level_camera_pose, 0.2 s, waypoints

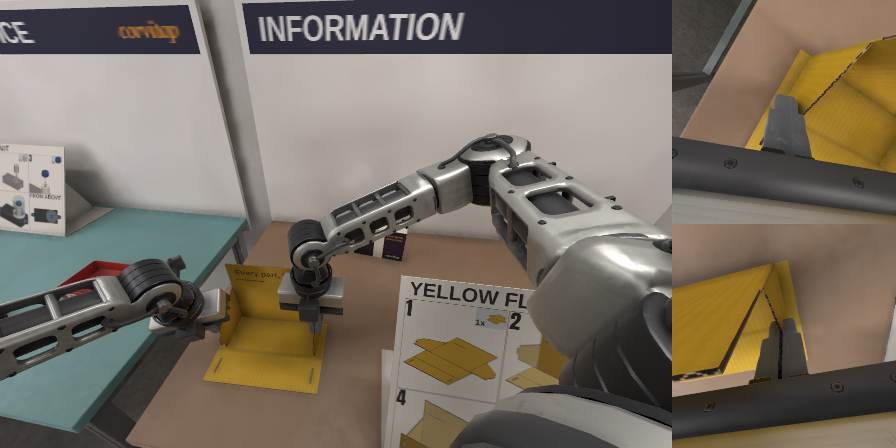R -41 445 294, 0 100 1, 99 0 -11, 1. L -244 456 300, 4 94 34, 97 -11 21, 0. Base. Camera 517, 0 56 83, 100 0 0
R490611324500600501599500489001 L439614325504594534597489521000 B500500500

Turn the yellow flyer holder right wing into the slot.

R490613323500600502600500490000
